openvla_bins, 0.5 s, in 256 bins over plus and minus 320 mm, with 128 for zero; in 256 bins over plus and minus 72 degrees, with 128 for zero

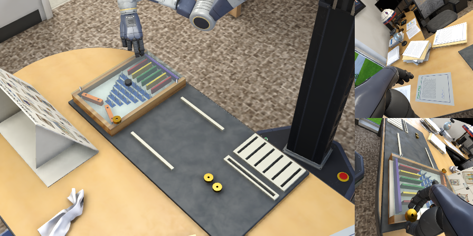R -142 -249 1698, 4 65 76, 17 74 -65, 24, tips 15 27 124, 24 66 125, 7 66 125, -10 41 66, -21 39 60. L 526 9 989, 4 65 76, 58 -64 51, 96, tips 15 12 123, 21 -106 124, 4 -106 125, -13 -107 122, -28 -104 102. Base. Camera 1189, -4 -65 -76

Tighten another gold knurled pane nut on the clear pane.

128 128 128 127 112 109 14 128 133 127 128 126 127 128 125 127 128 128 127 128 128 127 128 128 128 128 128 128 255 128 128 128 128 128 128 128 128 128 128 128 128 128 128 128 128 128 128
